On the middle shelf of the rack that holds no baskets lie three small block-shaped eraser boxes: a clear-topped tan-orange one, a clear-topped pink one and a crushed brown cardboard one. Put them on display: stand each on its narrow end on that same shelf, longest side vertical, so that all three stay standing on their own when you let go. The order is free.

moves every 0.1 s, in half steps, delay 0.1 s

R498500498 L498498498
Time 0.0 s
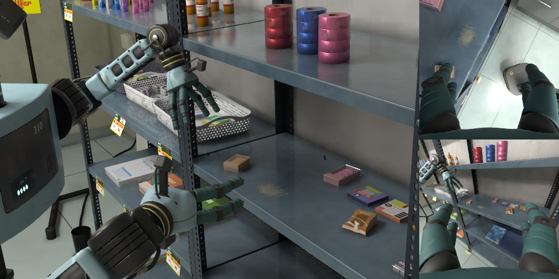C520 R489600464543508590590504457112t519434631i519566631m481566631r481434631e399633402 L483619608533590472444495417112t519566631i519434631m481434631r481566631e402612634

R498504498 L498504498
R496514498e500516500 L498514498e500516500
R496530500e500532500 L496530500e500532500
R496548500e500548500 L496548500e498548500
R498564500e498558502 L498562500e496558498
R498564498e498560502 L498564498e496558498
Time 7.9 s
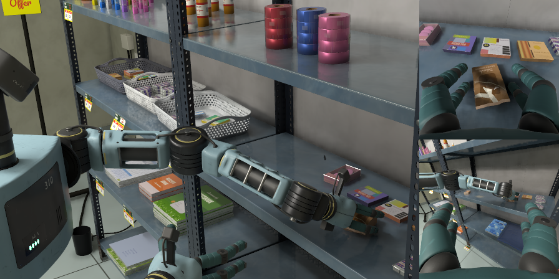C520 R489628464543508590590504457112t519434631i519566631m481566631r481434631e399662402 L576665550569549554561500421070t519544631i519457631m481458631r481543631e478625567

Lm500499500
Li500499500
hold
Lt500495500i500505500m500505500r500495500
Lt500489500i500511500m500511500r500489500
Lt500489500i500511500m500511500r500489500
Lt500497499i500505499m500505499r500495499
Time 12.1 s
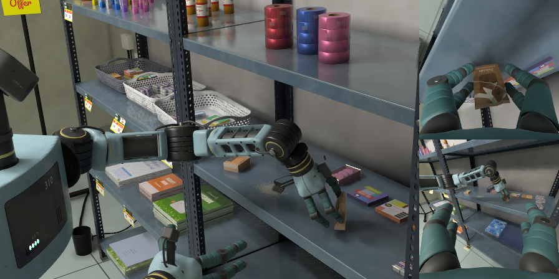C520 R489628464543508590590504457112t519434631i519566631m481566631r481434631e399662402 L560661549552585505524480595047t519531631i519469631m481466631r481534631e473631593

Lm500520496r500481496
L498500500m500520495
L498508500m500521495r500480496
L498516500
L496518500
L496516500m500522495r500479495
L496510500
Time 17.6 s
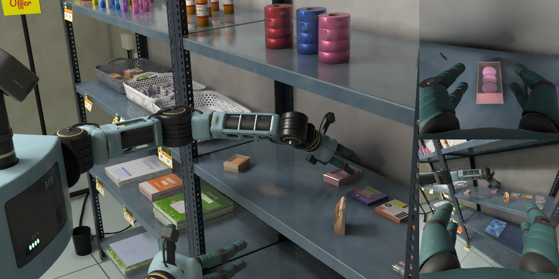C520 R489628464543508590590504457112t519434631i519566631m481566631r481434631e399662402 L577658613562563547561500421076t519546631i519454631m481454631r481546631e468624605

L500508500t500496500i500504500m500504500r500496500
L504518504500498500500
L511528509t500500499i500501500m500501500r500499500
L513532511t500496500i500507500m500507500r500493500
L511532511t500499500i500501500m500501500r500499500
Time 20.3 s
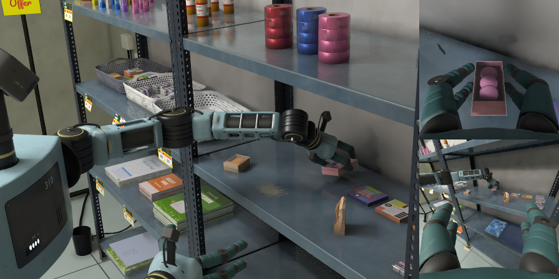C520 R489628464543508590590504457112t519434631i519566631m481566631r481434631e399662402 L577659618562566543571477433046t519531631i519469631m481467631r481533631e468625605

L468480520394428456500m500504500r500496500e465496546
L469488514393424460500
L470496505391422466500m500505499r500496499
L472500499390420473500r500495499
L475504491389418479500
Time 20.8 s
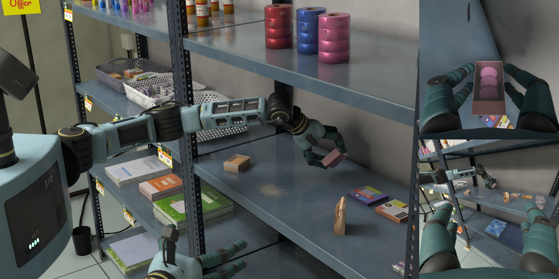C520 R489628464543508590590504457112t519434631i519566631m481566631r481434631e399662402 L572656621564573524573432507046t519531631i519469631m481467631r481533631e461624614

L478504484389418483500m500505499
L479506478390416489500m500506499r500495499
L483506474395420494500
L487506471401424499500r500494499
L491508471416434502500m500506499
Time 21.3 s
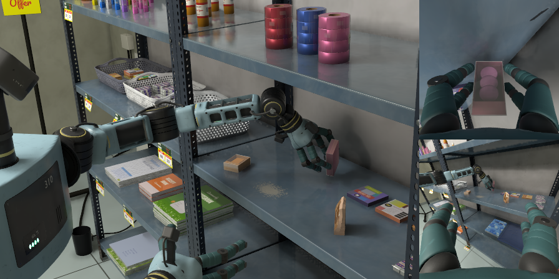C520 R489628465543508590590504457112t519434631i519566631m481566631r481434631e399662402 L568658617564577504540463584046t519531631i519469631m481467631r481533631e457626618

L493506475434448504500m500507499
L494506481454464503500
Lr500493499
L495500495488490501500
Lm500508499
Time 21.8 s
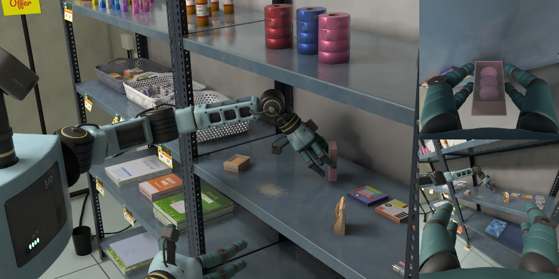C520 R489628464543508590590504457112t519434631i519566631m481566631r481434631e399662402 L567659613563577493513498599046t519531631i519469631m481467631r481533631e456627618

L498498498
Lr500492499
hold
hold
L496504498500502500500m500509499
L496512498500502502500r500491499
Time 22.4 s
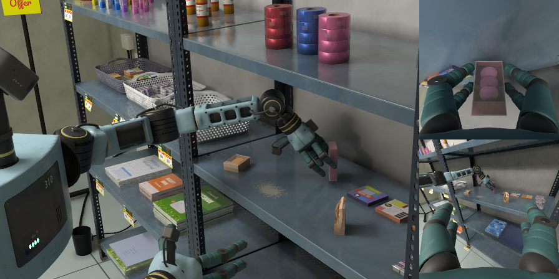C520 R489628464543508590590504457112t519434631i519566631m481566631r481434631e399662402 L567659613563578493512499599046t519531631i519469631m481468631r481533631e457627618

L496516498
L498516498
L498512498
Lm500509498r500490499
hold
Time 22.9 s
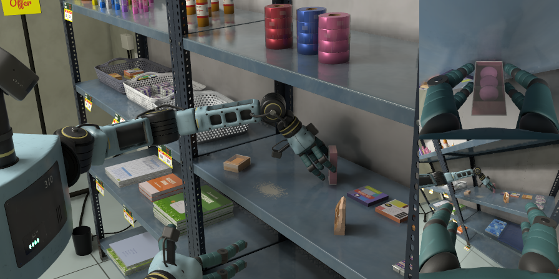C520 R489628464543508590590504457112t519434631i519566631m481566631r481434631e399662402 L567662613562578493512499599046t519531631i519469631m481468631r481532631e457628618

Lm500510498
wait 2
Lt500509500i500492500m500501500r500498500
Lt500514500i500487500m500494500r500505500
Lm500492500r500507500
Lm500491500r500509500
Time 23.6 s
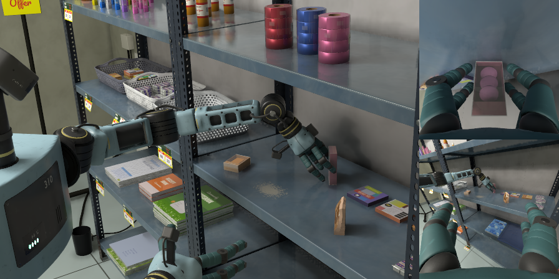C520 R489628464543508590590504457112t519434631i519566631m481566631r481434631e399662402 L567663613562578493512499599059t519538631i519463631m481466631r481534631e457628618

Lm500492500r500508500
Lm500494500r500506500
L494494501502502500500
L488490503508506501500
L479484509520516502500
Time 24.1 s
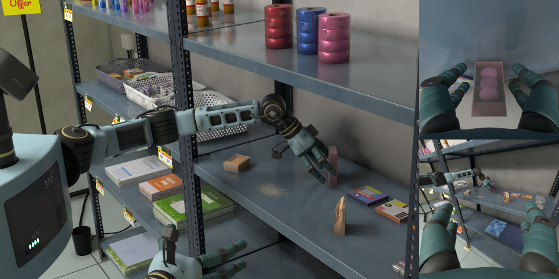C520 R489628464543508590590504457112t519434631i519566631m481566631r481434631e399662402 L567663613562578493513499599072t519545631i519456631m481456631r481543632e457628618

L464482520540530501500
L448482534559546503500
L429484551578560509500
L414486560586568514500
L403488566591574520500
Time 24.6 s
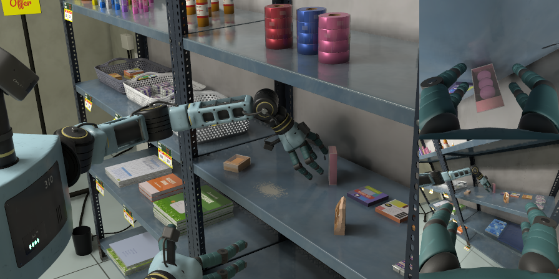C520 R489628464543508590590504457112t519434631i519566631m481566631r481434631e399662402 L560660618560580502534472590072t519545631i519456631m481456631r481544631e451626623

L393488567592574526500
L387486566590574530500
L380486560587574534500
L376484555585574540500
L373482549582572545500
